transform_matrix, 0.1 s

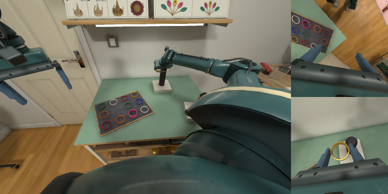R 558 -550 1016, 64 -38 -67, -51 -86 -1, 58. L 478 49 1151, 0 0 -100, 0 100 0, 110. Base. Head -38 43. Camera 94 -51 1352, 57 -45 -68, -62 -79 0
right matrix: 0.572 -0.510 0.643 0.558 -0.343 -0.860 -0.377 -0.550 0.745 -0.005 -0.667 1.016; gripper: 0.058
left matrix: -1.000 -0.001 0.001 0.478 -0.001 1.000 0.000 0.049 -0.001 0.000 -1.000 1.151; gripper: 0.110
base: 0.000 0.000 0.000
head: -0.668 0.751

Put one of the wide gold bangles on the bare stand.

right matrix: 0.546 -0.568 0.615 0.558 -0.382 -0.823 -0.421 -0.593 0.745 -0.005 -0.667 1.015; gripper: 0.054
left matrix: -1.000 -0.001 0.000 0.478 -0.001 1.000 0.000 0.049 0.000 0.000 -1.000 1.150
